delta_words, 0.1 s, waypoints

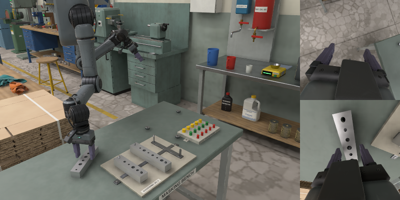R -302 659 936, 0 100 0, 98 0 -21, 60. L -87 441 1843, 54 82 16, 28 0 -96, 94. Base. Camera 1526, -1 39 92, 100 2 0

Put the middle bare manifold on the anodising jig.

R left 1 down 9 near 1 tipaway 0 L right 0 tipaway 0 B500500500
